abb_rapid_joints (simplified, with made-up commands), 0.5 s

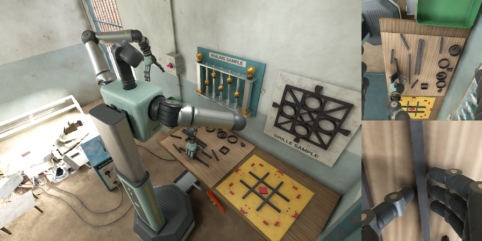R joints 65 46 -112 128 -67 -38 -7, 272 -192 31, 0 0 -100, -100 10 0, 18, tips 0 -19 145, 23 17 147, 0 17 146, -23 17 146. L joints -17 135 39 119 -63 45 -34, 444 245 488, 5 -18 -98, 98 -17 8, 126, tips 0 76 145, 23 -74 147, 0 -74 147, -23 -74 147. Torso joints 839. Base. Camera -403 -732 1058, 57 53 -63, 61 -78 -10
T_ROB_R: MoveAbsJ [65.0,45.5,-111.9,127.8,-67.2,-37.8,-6.5], v10, fine, tool0;
T_ROB_R: g_MoveTo 17.8;
T_ROB_R: Set_thumb [0.0,-18.6,144.8];
T_ROB_R: Set_index [23.0,16.9,146.6];
T_ROB_R: Set_middle [0.0,16.8,146.5];
T_ROB_R: Set_ring [-23.0,16.9,146.4];
T_ROB_L: MoveAbsJ [-17.3,134.9,39.4,119.1,-63.3,45.5,-33.5], v10, fine, tool0;
T_ROB_L: g_MoveTo 126.1;
T_ROB_L: Set_thumb [0.0,75.7,144.9];
T_ROB_L: Set_index [23.0,-74.0,146.6];
T_ROB_L: Set_middle [0.0,-74.0,146.6];
T_ROB_L: Set_ring [-23.0,-74.0,146.6];
Set_torso [839.3];
Set_base [0.0,0.0,0.0];

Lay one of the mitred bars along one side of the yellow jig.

T_ROB_R: MoveAbsJ [64.3,45.6,-112.1,127.2,-66.4,-38.2,-7.5], v10, fine, tool0;
T_ROB_R: g_MoveTo 17.9;
T_ROB_R: Set_thumb [0.0,-18.4,144.7];
T_ROB_R: Set_index [23.0,17.0,146.5];
T_ROB_R: Set_middle [0.0,16.9,146.4];
T_ROB_R: Set_ring [-23.0,16.1,146.3];
Set_base [0.0,0.1,0.0];
